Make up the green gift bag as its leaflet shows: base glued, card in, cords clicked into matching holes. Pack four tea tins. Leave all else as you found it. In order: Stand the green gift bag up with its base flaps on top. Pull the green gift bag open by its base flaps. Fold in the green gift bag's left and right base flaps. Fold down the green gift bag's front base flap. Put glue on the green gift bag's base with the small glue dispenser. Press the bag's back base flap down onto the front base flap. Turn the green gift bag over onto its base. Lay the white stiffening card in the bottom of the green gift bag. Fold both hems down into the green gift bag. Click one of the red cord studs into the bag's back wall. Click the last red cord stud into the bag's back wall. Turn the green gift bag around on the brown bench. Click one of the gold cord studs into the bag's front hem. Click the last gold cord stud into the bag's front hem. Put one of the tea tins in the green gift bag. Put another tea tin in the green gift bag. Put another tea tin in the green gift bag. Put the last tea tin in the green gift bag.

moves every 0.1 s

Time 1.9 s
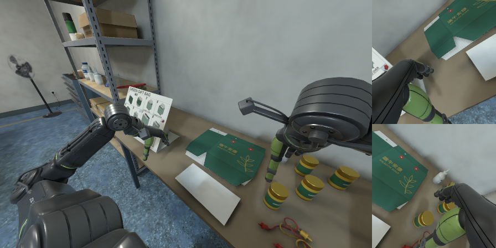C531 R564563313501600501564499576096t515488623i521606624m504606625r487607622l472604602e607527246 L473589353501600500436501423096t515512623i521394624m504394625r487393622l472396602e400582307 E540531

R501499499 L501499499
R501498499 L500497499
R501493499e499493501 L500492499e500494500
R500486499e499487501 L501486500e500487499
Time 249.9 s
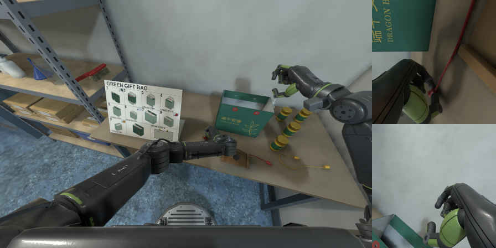C550 R586565358473570566490430571017t517524607i517570608m506543574r490540566l479539559e625591252 L530651354439575525461500408003t518466606i518442608m506455564r490457557l478458552e477594299 E500550

L499474501
L500465504501499500500
L501456506
L501451506500501500500
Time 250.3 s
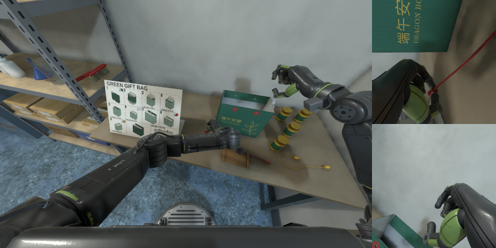C550 R586564358473570566490430571017t517524607i517570608m506543574r490540566l479539559e625591252 L530636356439575526462501408003t517466606i518442608m506455564r490457557l478458552e476589303 E500550

L499453504500506498500e488476518
L497459502500510496500t501496498e478473521
L496461501500513494500e472473520
L496462500499516493500t501495497i501506497m500500499r500500499e469473518
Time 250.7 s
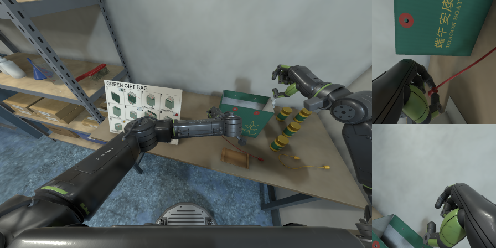C550 R585564358473570566490430571017t517524607i517570608m506543574r490540566l479539559e625591252 L530617358448578534449504414003t518466606i518442608m506455564r490457557l478458552e466578311 E500550

L496461500499517493500t500494497i501507496e467472515
L495461499500516493500t500493497i501508496l500500499e468476511
L495462499500516493500t500494497i501507496e470482507
L495462500500516493500t500495498i501506497e470484505
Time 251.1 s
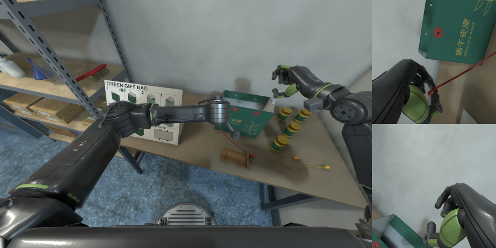C550 R586565358473570566490430571017t517524607i517570608m506543574r490540566l479539559e625591252 L529601358467583545430510430003t518466606i518442608m506455563r490457556l478458551e452568316 E500550

L496462500500516493500t500494497i501507496
L495462500499517493500t500495498i501506497
L495461500499517493500t500494497i501507496
L495462500500516493500t500493497
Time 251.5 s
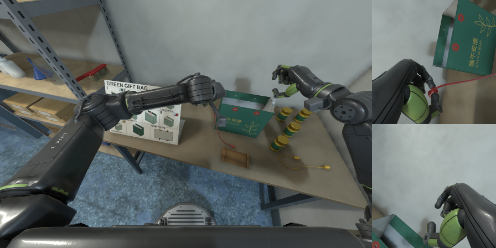C550 R586564358473570566490430571017t517524607i517570608m506543574r490540566l479539559e625591252 L529584359488586550416518449003t518466606i518442608m506455563r490457556l478458551e439562317 E500550

L495463501500516493500t501492496i502509495
L495462501499517493500t501491496
L495462501499517493500
L495462501500517492500
